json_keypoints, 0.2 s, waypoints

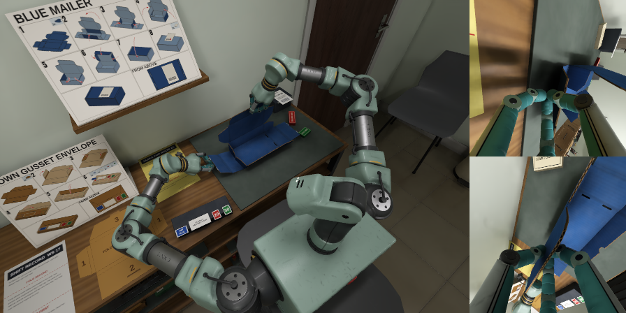R 594 -202 239, 36 20 -91, -93 10 -35, 0, tips 0 -10 146, 6 3 145, -4 3 146. L 586 46 48, 11 -76 -64, 64 -44 63, 2, tips 0 7 145, 7 -7 146, -8 -6 146. Base. Camera -42 234 862, 57 -29 -77, -52 -85 -6
{"right": {"points": [551.0, -226.5, 348.1, 603.7, -203.1, 242.3, 585.1, -201.0, 235.4], "thumb": [0.0, -9.8, 145.5], "index": [5.5, 2.5, 145.4], "middle": [-3.5, 3.5, 145.7]}, "left": {"points": [572.5, 137.6, 125.1, 592.8, 41.5, 55.2, 578.7, 51.0, 41.5], "thumb": [0.0, 6.9, 144.8], "index": [6.9, -6.9, 145.9], "middle": [-8.0, -6.3, 146.3]}, "base": [0.0, 0.0, 0.000]}

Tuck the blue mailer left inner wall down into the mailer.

{"right": {"points": [551.2, -224.8, 345.8, 623.5, -204.0, 247.3, 565.4, -197.5, 225.7], "thumb": [0.0, 19.5, 124.2], "index": [-28.2, -16.7, 110.0], "middle": [30.7, -17.5, 109.6]}, "left": {"points": [565.3, 125.7, 140.1, 607.6, 16.6, 89.9, 553.2, 53.6, 35.9], "thumb": [0.0, 42.9, 145.8], "index": [36.9, -23.9, 146.9], "middle": [-37.0, -24.3, 147.3]}, "base": [0.1, -0.1, 0.000]}
